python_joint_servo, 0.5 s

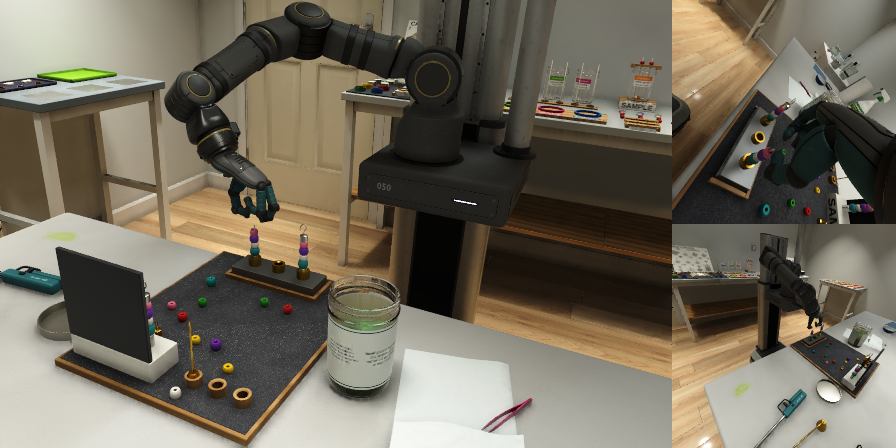R joints 79 72 69 84 -27 71 -96, 442 -165 849, 1 6 -100, 16 98 6, 12, tips 15 23 90, 15 57 91, 5 37 62. Torso joints 528. Base. Camera 1124 282 1201, -84 -37 -40, -42 90 4
arm.servo_j([1.383, 1.262, 1.199, 1.471, -0.464, 1.244, -1.681])
arm.gripper.move(0.012)
arm.move_thumb(0.015, 0.023, 0.090)
arm.move_index(0.015, 0.057, 0.091)
arm.move_middle(0.005, 0.037, 0.062)
torso.move(0.528)
base.move(0.000, 0.000, 0.000)

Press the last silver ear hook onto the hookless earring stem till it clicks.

arm.servo_j([1.636, 1.009, 1.153, 1.931, -0.347, 0.540, -1.151])
arm.move_thumb(0.015, 0.022, 0.090)
arm.move_middle(0.005, 0.037, 0.061)
